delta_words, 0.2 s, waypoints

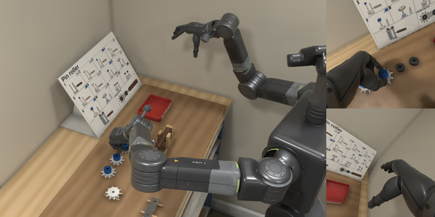R 98 769 1323, -30 92 24, -72 -38 57, 96, tips 15 -12 123, 21 106 124, 4 106 125, -13 107 122, -28 104 102. L -142 1061 1047, 10 97 23, 92 0 -39, 14, tips 15 -25 124, 15 -65 126, 7 -45 62, -10 -43 56, -22 -42 51. Base. Camera 1100, 1 64 77, 100 -1 0

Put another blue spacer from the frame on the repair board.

R right 0 tipaway 0t500500500i500500500r500500500 L right 0 tipaway 0 open 4t500503500i500497500m500500500r500501500l501501501 B500500500
